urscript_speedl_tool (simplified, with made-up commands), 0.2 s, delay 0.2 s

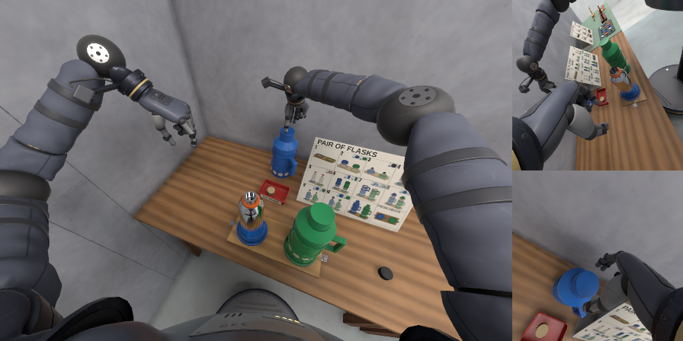R 138 408 606, -5 99 -9, 42 10 90, 79, tips 15 0 125, 24 94 125, 6 94 126, -10 40 66, -21 39 59. L -203 305 367, 0 100 0, -99 0 11, 26, tips 15 -18 124, 15 -76 125, 7 -43 74, -10 -41 66, -21 -39 60. Base. Camera 1482, 0 75 66, 100 0 0

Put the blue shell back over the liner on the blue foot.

right: speedl(in_tool([0.005, 0.008, 0.072, 0.00, -0.03, -0.26]), a=5)
right: rq_move(45)
right: set_thumb([0.000, 0.000, 0.000])
right: set_index([0.000, 0.000, 0.000])
right: set_middle([0.000, 0.000, 0.000])
right: set_ring([0.000, 0.000, 0.000])
right: set_little([0.000, 0.000, 0.000])
left: speedl(in_tool([0.000, 0.000, 0.000, 0.00, 0.00, 0.00]), a=5)
left: rq_move(185)
left: set_thumb([0.000, 0.000, 0.000])
left: set_index([0.000, 0.000, 0.000])
left: set_middle([0.000, 0.000, 0.000])
left: set_ring([0.000, 0.000, 0.000])
left: set_little([0.000, 0.000, 0.000])
set_base([0.000, 0.000, 0.00])
